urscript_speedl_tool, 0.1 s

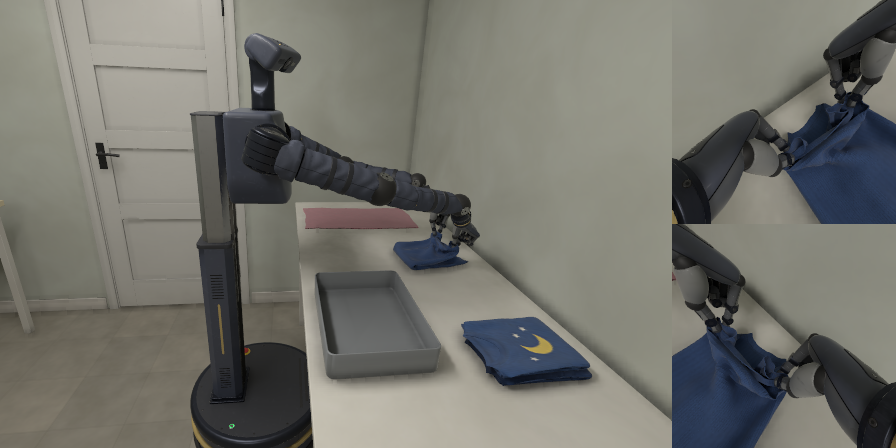R 464 515 1197, -16 97 20, 87 4 49, 0, tips 15 39 125, 17 52 126, 7 45 62, -10 43 55, -22 42 51. L 433 516 1332, -6 97 -24, -100 -5 4, 0, tips 15 -37 125, 17 -50 125, 6 -45 63, -10 -43 56, -22 -42 51. Base. Camera 592, 1 35 94, 100 -4 0

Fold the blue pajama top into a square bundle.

speedl(in_tool([0.000, 0.000, 0.000, 0.00, 0.00, 0.00]), a=5) # right
rq_move(254) # right
set_thumb([-0.001, -0.017, 0.014]) # right
set_index([-0.006, 0.008, 0.016]) # right
set_middle([0.000, 0.000, 0.000]) # right
set_ring([0.000, 0.000, 0.000]) # right
set_little([0.000, 0.000, 0.000]) # right
speedl(in_tool([0.000, 0.000, 0.000, 0.00, 0.00, 0.00]), a=5) # left
rq_move(255) # left
set_thumb([0.000, 0.000, 0.000]) # left
set_index([0.000, 0.000, 0.000]) # left
set_middle([0.000, 0.000, 0.000]) # left
set_ring([0.000, 0.000, 0.000]) # left
set_little([0.000, 0.000, 0.000]) # left
set_base([0.000, 0.000, 0.00])
